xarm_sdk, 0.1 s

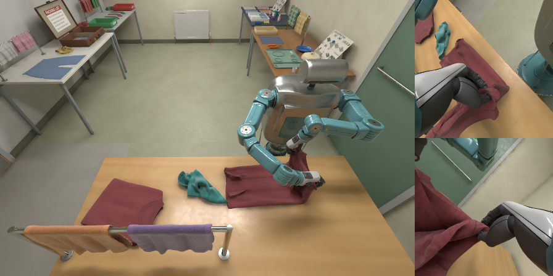R 580 -75 974, -2 47 -88, -5 88 47, 5, tips 15 41 121, 21 60 124, 4 62 124. L 368 -85 974, -3 46 -89, -5 88 47, 4, tips 15 -39 122, 20 -56 124, 5 -59 124. Base. Camera 1056 -579 1793, -70 -1 -72, 0 100 -1
right.set_servo_cartesian([579.7, -74.6, 974.2, 152.2, 0.2, -176.7])
right.set_gripper_position(46)
right.move_thumb(15.4, 41.1, 121.4)
right.move_index(20.6, 60.3, 124.0)
right.move_middle(3.7, 62.4, 124.3)
left.set_servo_cartesian([368.2, -84.9, 974.4, 152.3, -0.2, -176.4])
left.set_gripper_position(33)
left.move_thumb(15.3, -39.0, 122.4)
left.move_index(20.4, -56.4, 123.8)
left.move_middle(4.7, -59.1, 123.5)
base.move(0.0, 0.0, 0.0)

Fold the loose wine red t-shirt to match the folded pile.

right.set_servo_cartesian([579.8, -76.5, 974.2, 152.0, 0.2, -176.7])
right.set_gripper_position(0)
right.move_thumb(16.7, 50.1, 117.9)
right.move_index(20.2, 52.6, 121.4)
right.move_middle(4.0, 59.4, 122.9)
left.set_servo_cartesian([367.8, -86.6, 974.7, 151.8, -0.2, -176.4])
left.set_gripper_position(0)
left.move_thumb(16.8, -51.3, 117.6)
left.move_index(20.1, -48.5, 120.8)
left.move_middle(4.8, -56.5, 122.6)
base.move(1.9, -48.1, -0.1)
